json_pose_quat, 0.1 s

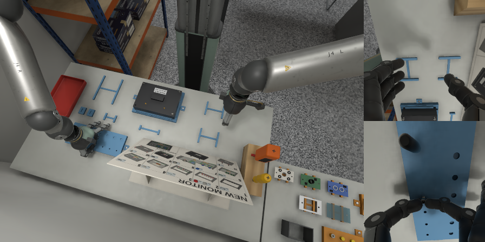R 577 -293 26, 0 1 -100, -100 0 0, 3, tips 0 -12 129, 23 96 135, 0 8 130, -23 96 135. L 330 225 130, -1 0 -100, 99 -11 -1, 69, tips 0 44 145, 23 -43 147, 0 -43 147, -23 -43 147. Base. Camera 642 134 789, -33 -11 -94, -27 96 -2
{"right": {"position": [0.577, -0.293, 0.026], "rotation": [0.002, -0.707, 0.708, 0.003], "gripper": 0.003, "thumb": [0.000, -0.012, 0.129], "index": [0.023, 0.096, 0.135], "middle": [0.000, 0.008, 0.130], "ring": [-0.023, 0.096, 0.135]}, "left": {"position": [0.330, 0.225, 0.130], "rotation": [0.004, -0.744, -0.668, 0.002], "gripper": 0.069, "thumb": [0.000, 0.044, 0.145], "index": [0.023, -0.043, 0.147], "middle": [0.000, -0.043, 0.147], "ring": [-0.023, -0.043, 0.147]}, "base": [0.000, 0.000, 0.000]}

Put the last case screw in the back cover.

{"right": {"position": [0.577, -0.293, 0.025], "gripper": 0.000, "thumb": [0.000, -0.009, 0.127], "index": [0.023, 0.091, 0.139], "middle": [0.000, 0.004, 0.129], "ring": [-0.023, 0.090, 0.139]}}
